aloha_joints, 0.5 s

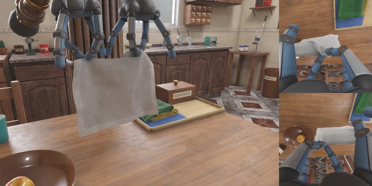R joints 70 24 -72 117 31 -115 -24, 579 -306 322, 9 8 -99, 74 66 12, 1, tips 0 -12 175, 116 0 177, -1 9 174, -115 0 177. L joints 15 68 -98 99 63 -80 29, 578 -127 321, 6 -10 -99, -54 84 -11, 4, tips 0 13 176, 116 0 177, 2 -10 174, -116 0 177. Torso joints 609. Base. Camera 1126 -487 389, -79 53 -30, 56 83 0
[0.268, 1.183, -1.716, 1.726, 1.103, -1.394, 0.508, 0.02, 0.000, 0.013, 0.176, 0.116, 0.000, 0.177, 0.002, -0.010, 0.174, -0.116, 0.000, 0.177, 1.220, 0.422, -1.264, 2.033, 0.533, -2.003, -0.424, 0.01, 0.000, -0.012, 0.175, 0.116, 0.000, 0.177, -0.001, 0.009, 0.174, -0.115, 0.000, 0.177, 0.609, 0.000, 0.000, 0.000]

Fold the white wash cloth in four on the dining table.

[0.279, 1.182, -1.719, 1.733, 1.102, -1.392, 0.505, 0.00, 0.000, 0.008, 0.172, 0.116, 0.000, 0.176, 0.000, -0.002, 0.169, -0.116, 0.000, 0.176, 1.210, 0.423, -1.264, 2.035, 0.531, -2.005, -0.415, 0.00, 0.000, -0.006, 0.172, 0.117, 0.000, 0.177, 0.000, 0.001, 0.169, -0.116, 0.000, 0.177, 0.609, -0.012, -0.086, -0.078]
